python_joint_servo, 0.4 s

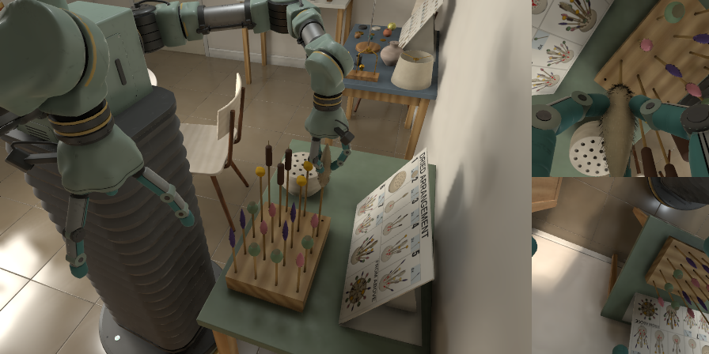R joints 118 53 -92 107 -115 131 100, 431 -282 498, 0 0 -100, 0 100 0, 142, tips 0 -82 147, 71 41 147, -71 41 147. L joints 96 32 -99 87 -113 93 -76, 570 159 316, 7 -8 -99, -23 -97 6, 20, tips 0 17 146, 16 -9 146, -16 -9 146. Torso joints 481. Base. Camera 761 -485 862, -36 66 -66, 89 45 -4
right.servo_j([2.058, 0.925, -1.611, 1.876, -2.007, 2.278, 1.739])
right.gripper.move(0.142)
right.move_thumb(0.000, -0.082, 0.147)
right.move_index(0.071, 0.041, 0.147)
right.move_middle(-0.071, 0.041, 0.147)
left.servo_j([1.684, 0.563, -1.736, 1.527, -1.972, 1.630, -1.334])
left.gripper.move(0.020)
left.move_thumb(0.000, 0.017, 0.146)
left.move_index(0.016, -0.009, 0.146)
left.move_middle(-0.016, -0.009, 0.146)
torso.move(0.481)
base.move(0.000, 0.000, 0.000)

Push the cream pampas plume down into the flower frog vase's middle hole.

left.servo_j([1.802, 0.546, -1.726, 1.510, -1.917, 1.734, -1.384])
left.gripper.move(0.006)
left.move_thumb(0.000, 0.006, 0.141)
left.move_index(0.002, -0.001, 0.138)
left.move_middle(-0.003, -0.001, 0.138)
